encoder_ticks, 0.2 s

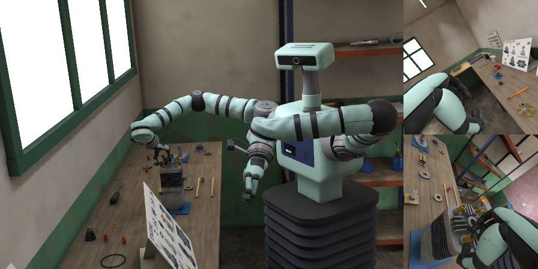R joints 87 76 -96 74 -130 145 -56, 414 -467 220, 0 0 -100, -98 -19 0, 12, tips 14 22 90, 14 57 92, 5 36 60. L joints 123 83 -112 105 -150 95 -95, 550 403 413, 41 11 -91, -44 -85 -30, 13, tips 14 -21 91, 14 -57 91, 6 -36 62. Torso joints 330. Base. Camera 1076 1280 886, -42 -86 -28, -89 45 -7
3034,2911,958,2895,569,3701,1409,12,14,22,90,14,57,92,5,36,60,3449,2988,770,3238,347,3132,967,13,14,-21,91,14,-57,91,6,-36,62,330,0,0,2048

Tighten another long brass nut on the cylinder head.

3036,2911,957,2895,569,3702,1407,12,14,22,90,14,57,92,5,36,62,3449,2988,770,3239,347,3132,967,13,14,-22,91,14,-58,92,6,-36,62,330,0,0,2048
